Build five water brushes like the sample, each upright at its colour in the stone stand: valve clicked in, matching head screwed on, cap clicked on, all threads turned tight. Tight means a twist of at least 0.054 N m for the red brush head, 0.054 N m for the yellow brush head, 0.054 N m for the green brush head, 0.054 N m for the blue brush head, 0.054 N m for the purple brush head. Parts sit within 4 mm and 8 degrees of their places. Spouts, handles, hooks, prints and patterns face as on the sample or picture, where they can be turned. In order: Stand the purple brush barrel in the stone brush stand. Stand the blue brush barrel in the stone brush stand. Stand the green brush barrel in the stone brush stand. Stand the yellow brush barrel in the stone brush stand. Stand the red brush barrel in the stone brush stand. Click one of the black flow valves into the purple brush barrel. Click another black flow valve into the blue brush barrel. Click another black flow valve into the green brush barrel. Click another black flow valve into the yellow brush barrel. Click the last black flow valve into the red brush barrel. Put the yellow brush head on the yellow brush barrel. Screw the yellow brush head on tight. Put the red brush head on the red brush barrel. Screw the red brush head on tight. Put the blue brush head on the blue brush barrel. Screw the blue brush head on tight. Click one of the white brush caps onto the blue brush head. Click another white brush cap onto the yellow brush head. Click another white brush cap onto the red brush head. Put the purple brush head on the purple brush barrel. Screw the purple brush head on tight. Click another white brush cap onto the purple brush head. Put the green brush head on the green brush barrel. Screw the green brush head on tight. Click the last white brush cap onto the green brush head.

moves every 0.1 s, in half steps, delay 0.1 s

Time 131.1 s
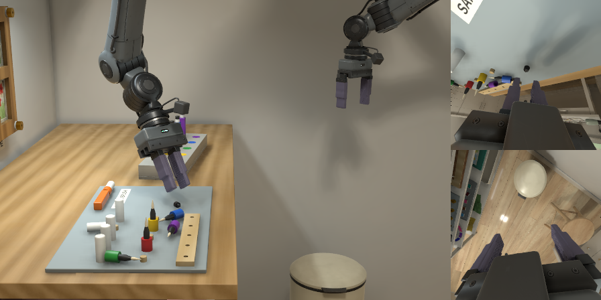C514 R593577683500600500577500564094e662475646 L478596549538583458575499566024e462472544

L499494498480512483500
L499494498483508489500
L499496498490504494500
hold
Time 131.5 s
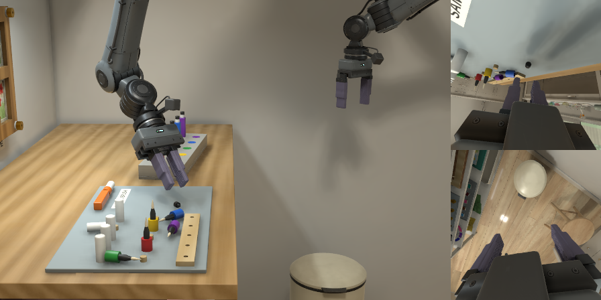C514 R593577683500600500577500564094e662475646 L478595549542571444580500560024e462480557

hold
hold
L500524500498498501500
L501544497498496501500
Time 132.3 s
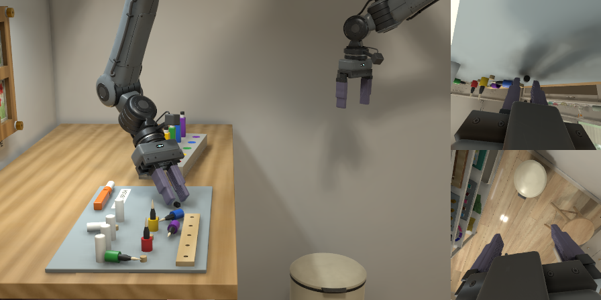C514 R593577683500600500577500564094e662475646 L478603548544571444578500562024e466487565

hold
hold
L500500500500500500476
hold
hold
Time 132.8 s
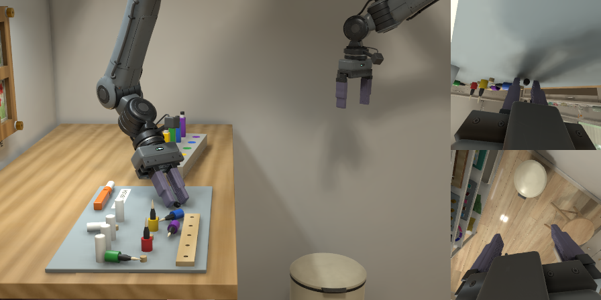C514 R593577683500600500577500564094e662475646 L478604549544571444578500562024e467488567

hold
hold
hold
hold
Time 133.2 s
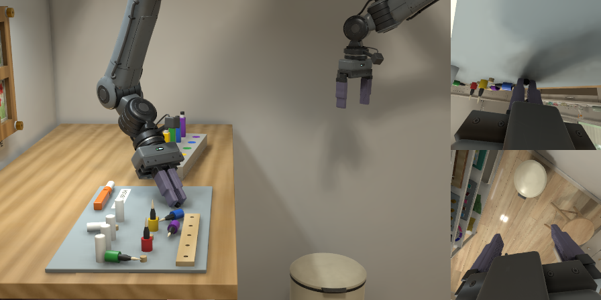C514 R593577683500600500577500564094e662475646 L478604549544571444579500562010e467488567

hold
L500488500
L498476501501500502500
L496470505509502509500
L495466516519504515500
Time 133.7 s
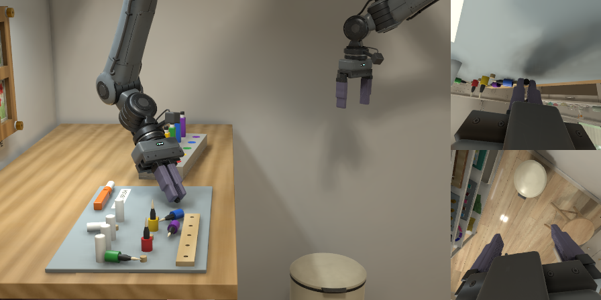C514 R593577683500600500577500564094e662475646 L478601549542572445579501562010e465486564

L491464527525506519500e472432420
L489466539528506519500
L490470550531506520500
L489472553531506520500
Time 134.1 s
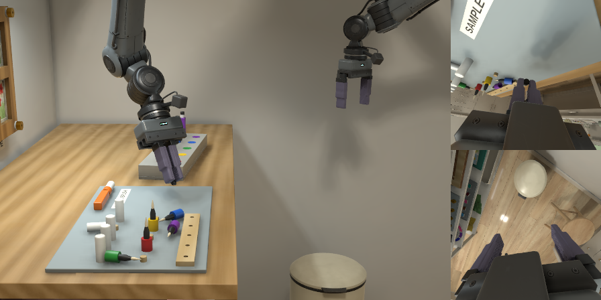C514 R593577683500600500577500564094e662475646 L475593556529587459581501558010e460472547

L488472556530506518500
L485474559530506518500
L485476559530506518500
L485478559530506518500
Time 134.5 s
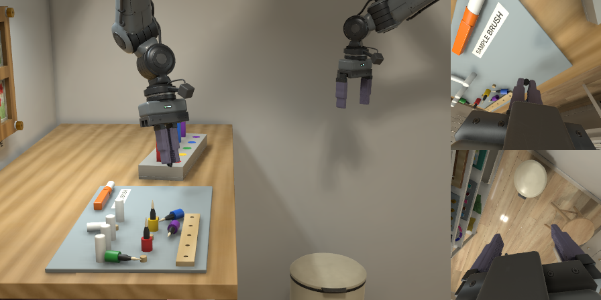C514 R593577683500600500577500564094e662475646 L473587569513597479584501554010e459462537

L485480562530506518500
L487480563531506518500
L487480563531506518500
L485480562531506518500
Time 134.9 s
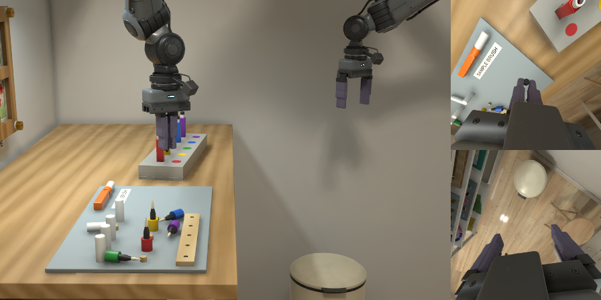C514 R593577683500600500577500564094e662475646 L469582582499600501586500551010e460456531

L485482562531506518500
L486484561531506518500
L488486560533506517500
L490488559533506517500
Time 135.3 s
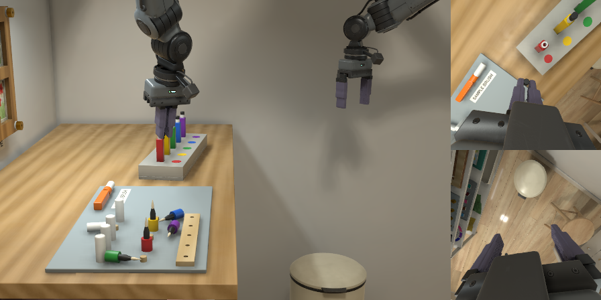C514 R593577683500600500577500564094e662475646 L467579594488597521588500547010e462454528

L491490556532506515500
L490492555532506515500
L490494550532506515500
L491498543532506515500
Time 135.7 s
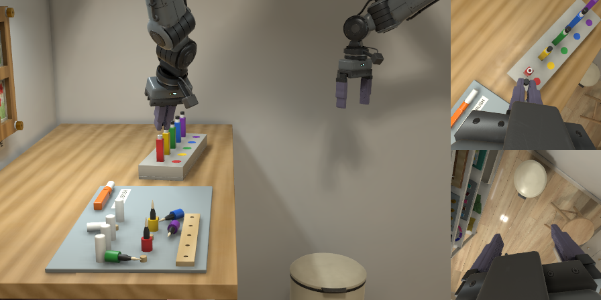C514 R593577683500600500577500564094e662475646 L464576608478585548590500543010e464457528

L494502532530506514500e508530512
L497508520524506512500
L497516511515502508500
L501522502505500502500
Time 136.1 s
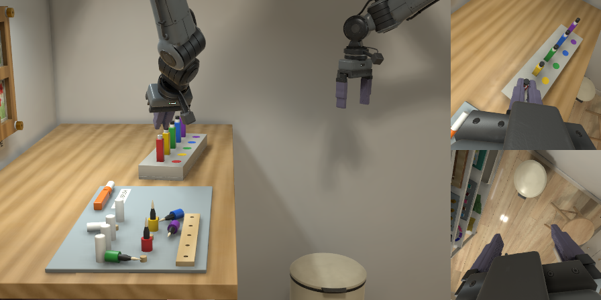C514 R593577683500600500577500564094e662475646 L462577614473571565592500539010e466464530

L501514502
hold
hold
hold
L500506496
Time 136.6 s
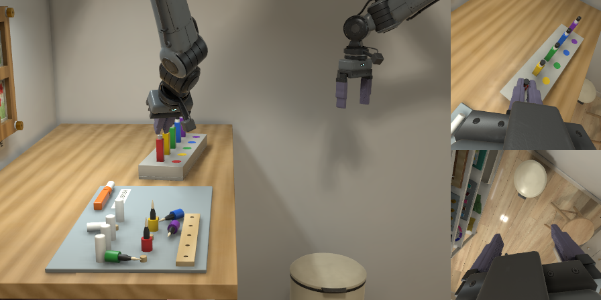C514 R593577683500600500577500564094e662475646 L463579615472571565592500539010e467467531

L501512493497500499500
L502514495
L499514498
L502518499
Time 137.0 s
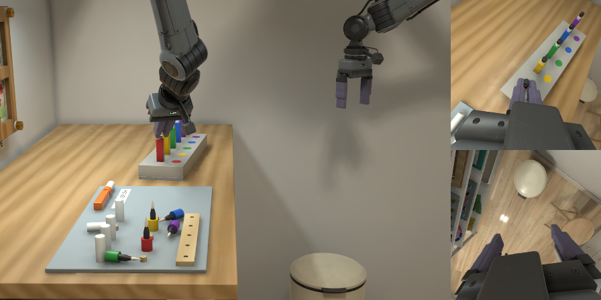C514 R593577683500600500577500564094e662475646 L463581614473571565592500539010e468468532

L505522497
L507524496
L512532492
L512530494
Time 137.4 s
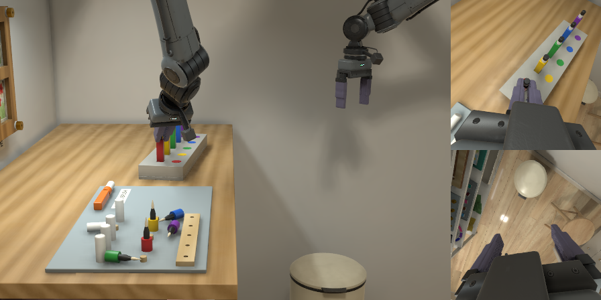C514 R593577683500600500577500564094e662475646 L462584614472569566592500539011e469470533

L512526492494502496500
L507510496
L500492500
L496482502
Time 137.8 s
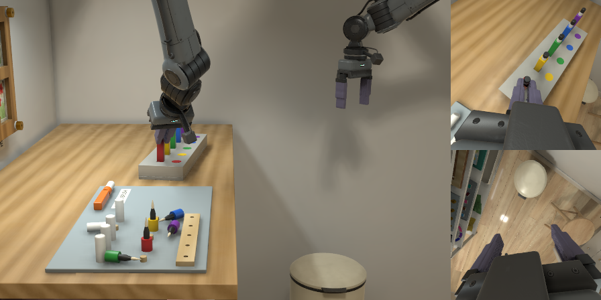C514 R593577683500600500577500564094e662475646 L463585613473570566592500538011e470471533

L495476503
L496484502
hold
L500500500
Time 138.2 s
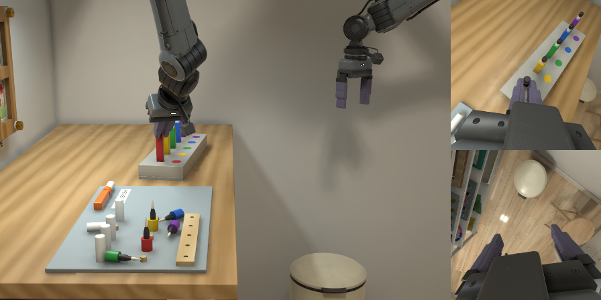C514 R593577683500600500577500564094e662475646 L462582614473571565592500538011e468468531

hold
L500502500
L500514500
L500526500500500500513
L500520500
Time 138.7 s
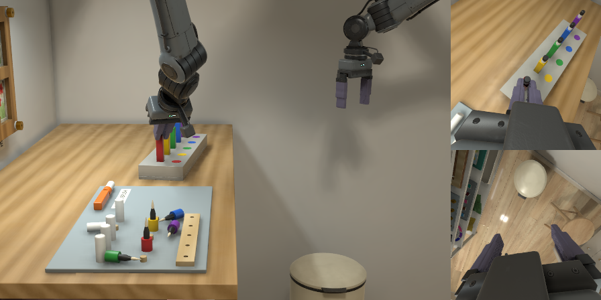C514 R593577683500600500577500564094e662475646 L462584614473571565592500538011e468469532

hold
L500502500
hold
hold
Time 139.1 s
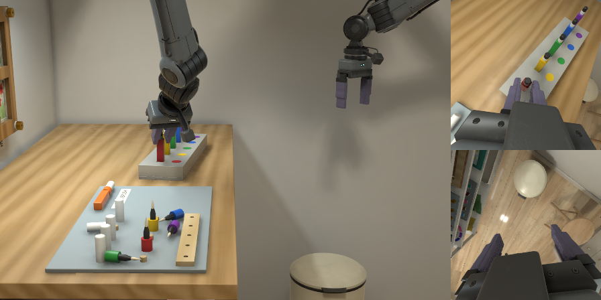C514 R593577683500600500577500564094e662475646 L462585614473571565592500538024e469471533

L500496500
L500476500
L500458496497500499504
L501462468488506495500
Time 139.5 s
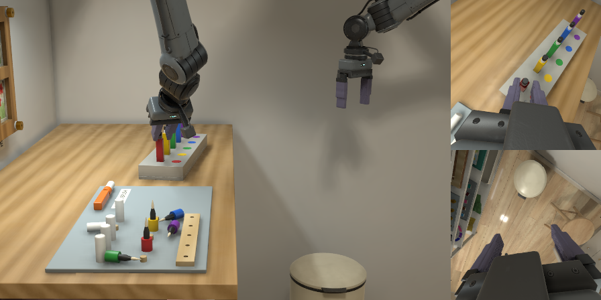C514 R593577683500600500577500564094e662475646 L463582614473571565592500538028e468469532

L506474436478512493500
L506486411476514492500
L508496397476514492500
L508500393478512491500
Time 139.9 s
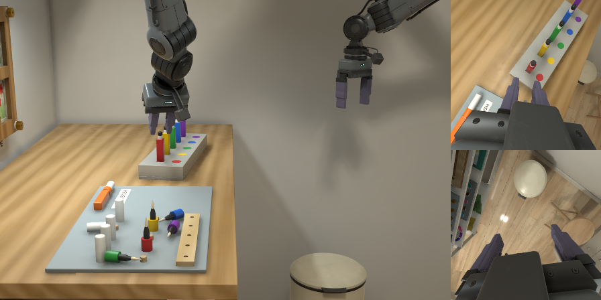C514 R593577683500600500577500564094e662475646 L464577598482582555595500530028e465456526

L508502393478510493500
L507506391479510495500
L508508393479510495500
L506510393479510495500
